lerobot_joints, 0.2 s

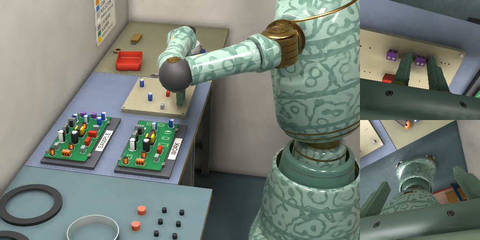R joints 145 36 -89 113 -94 123 -142, 402 -129 301, 0 0 -100, 0 -100 0, 110. L joints 98 50 -92 125 114 -105 -59, 441 189 15, 0 0 -100, -21 98 0, 26. Torso joints 178. Base. Camera -228 1787 953, 33 -80 -51, -92 -39 1
{"right_j1.pos": 144.8, "right_j2.pos": 36.3, "right_j3.pos": -88.6, "right_j4.pos": 113.2, "right_j5.pos": -94.4, "right_j6.pos": 123.0, "right_j7.pos": -142.3, "right_grip.pos": 100, "left_j1.pos": 98.0, "left_j2.pos": 49.8, "left_j3.pos": -91.6, "left_j4.pos": 125.4, "left_j5.pos": 113.6, "left_j6.pos": -104.6, "left_j7.pos": -59.0, "left_grip.pos": 24, "t1.pos": 177.8, "forward.pos": 0.0, "left.pos": 0.0, "turn_left.pos": 0.0}

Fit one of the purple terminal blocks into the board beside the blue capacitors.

{"right_j1.pos": 144.8, "right_j2.pos": 36.3, "right_j3.pos": -88.6, "right_j4.pos": 113.2, "right_j5.pos": -94.4, "right_j6.pos": 123.0, "right_j7.pos": -142.3, "right_grip.pos": 100, "left_j1.pos": 98.0, "left_j2.pos": 49.9, "left_j3.pos": -91.7, "left_j4.pos": 125.5, "left_j5.pos": 113.5, "left_j6.pos": -104.5, "left_j7.pos": -59.0, "left_grip.pos": 0, "t1.pos": 177.8, "forward.pos": 0.1, "left.pos": -0.1, "turn_left.pos": 0.0}
